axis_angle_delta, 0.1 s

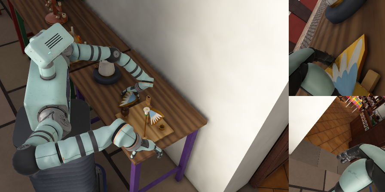R 374 -424 490, 0 0 -100, 100 0 0, 81, tips 13 -10 103, 18 89 104, 3 90 105. L 425 329 -2, -4 -4 -100, 93 -38 -3, 81, tips 13 16 101, 18 -91 103, 3 -92 104. Base. Camera 221 -992 1433, 15 67 -73, 99 -15 6

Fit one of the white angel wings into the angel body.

right position: 0.0 0.0 0.0; rotation: -0.66 0.75 -0.02 0.1
left position: 0.0 0.0 -0.4; rotation: 0.19 0.96 -0.21 0.2; gripper: 8.0; thumb: -0.1 -1.6 0.4; index: 0.0 1.3 0.4; middle: 0.0 1.0 0.2
base: 0.0 0.0 0.0
